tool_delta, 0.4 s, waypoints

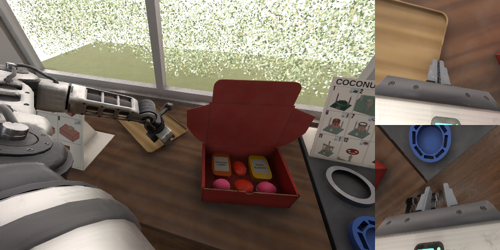R 397 367 7, 11 98 13, 75 0 -66, 31. L -81 493 478, 22 93 30, 68 8 -73, 4. Base. Head 42 40. Camera 514, 0 65 76, 100 0 0

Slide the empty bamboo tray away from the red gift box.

R500500500 L588440540520497455496 B500500500
